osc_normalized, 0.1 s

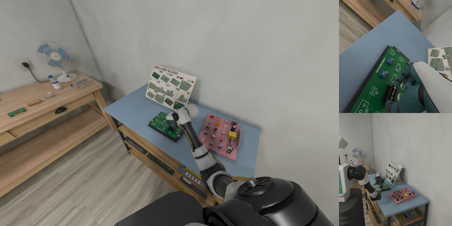R 520 -277 46, 4 -5 -100, 88 47 1, 18, tips 15 24 124, 15 70 125, 7 46 63, -10 43 56, -22 42 51. Base. Head -26 41. Camera 84 -40 636, 65 -33 -68, -44 -90 1

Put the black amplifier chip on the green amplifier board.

[0.000, 0.001, -0.006, 0.009, 0.003, 0.007, 0.93, 0.000, 0.000, 0.000, 0.000, 0.000, 0.000, 0.000, 0.000, 0.000, 0.000, 0.000, 0.000, 0.000, 0.000, 0.000, 0.000, 0.000, 0.000, 0.000, 0.000]
